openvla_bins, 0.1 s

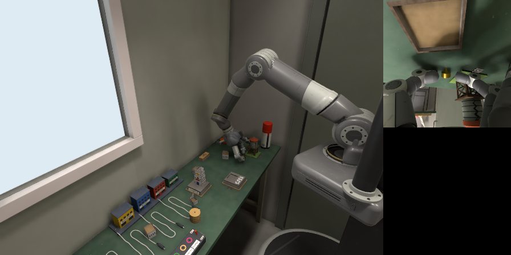R 302 166 1220, 52 81 25, 31 -46 83, 32, tips 0 -29 158, 30 125 157, 0 26 160, -30 122 159. Camera 1361, -5 -91 -42

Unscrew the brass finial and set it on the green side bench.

128 128 128 128 128 128 49 128 130 128 128 128 128 128 126 128 128 128 128
